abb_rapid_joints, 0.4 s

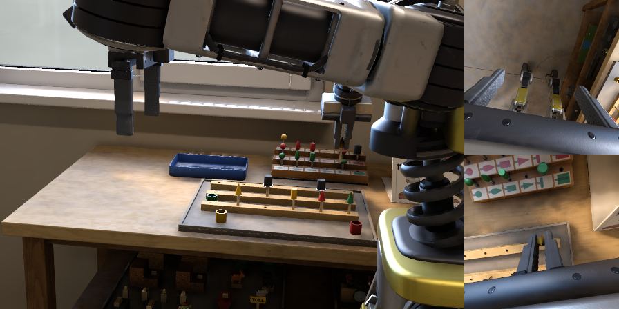R joints 46 131 -99 126 -117 38 -82, 100 -565 134, 3 -29 -96, -99 -11 1, 11. L joints 101 27 -86 104 -78 96 -102, 398 65 314, 0 0 -100, 0 -100 0, 110. Torso joints 460. Base. Camera 148 847 502, 14 -95 -28, -99 -16 4
T_ROB_R: MoveAbsJ [45.6,131.1,-98.7,125.8,-117.2,38.3,-82.4], vmax, fine, tool0;
T_ROB_R: g_MoveTo 11.0;
T_ROB_L: MoveAbsJ [100.8,26.9,-85.8,103.8,-78.4,96.5,-102.2], vmax, fine, tool0;
T_ROB_L: g_MoveTo 110.0;
Set_torso [459.7];
Set_base [0.0,0.0,0.0];

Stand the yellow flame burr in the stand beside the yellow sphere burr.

T_ROB_R: MoveAbsJ [43.8,122.1,-89.5,104.1,-95.0,40.6,-105.2], vmax, fine, tool0;
T_ROB_R: g_MoveTo 6.2;
T_ROB_L: MoveAbsJ [100.8,26.9,-85.7,103.7,-78.3,96.5,-102.2], vmax, fine, tool0;
Set_base [0.2,0.0,0.0];
